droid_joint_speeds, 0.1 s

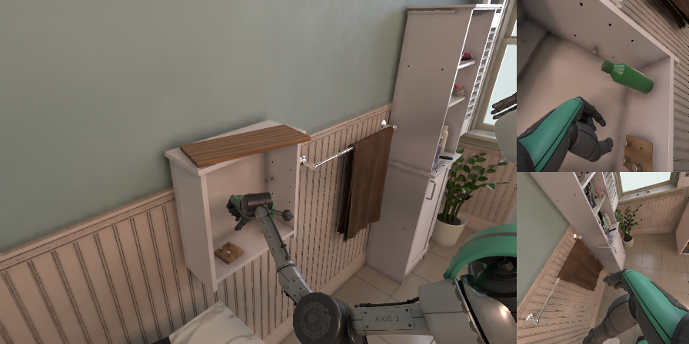R joints 88 142 -41 127 112 -78 105, 245 -481 431, 74 36 -57, 12 -90 -42, 96, tips 15 -12 123, 21 106 124, 4 106 125, -13 107 122, -28 104 102. L joints 55 27 -38 73 43 -53 -25, 698 180 111, 41 18 -89, -71 68 -19, 13, tips 15 -28 124, 15 -68 126, 6 -44 74, -10 -40 66, -21 -39 60. Torso joints 325. Camera 46 685 704, 66 -60 -45, -68 -73 -2

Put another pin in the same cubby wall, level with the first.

[0.00, 0.00, -0.01, -0.01, 0.00, 0.00, -0.01, 0.00, 0.000, 0.000, 0.000, 0.000, 0.000, 0.000, 0.000, 0.000, 0.000, 0.000, 0.000, 0.000, 0.000, 0.000, 0.000, -0.17, 0.19, -0.24, 0.20, -0.51, 0.07, -0.12, 0.87, 0.000, 0.000, 0.000, 0.000, 0.000, 0.000, 0.000, 0.000, 0.000, 0.000, 0.000, 0.000, 0.000, 0.000, 0.000, 0.000]
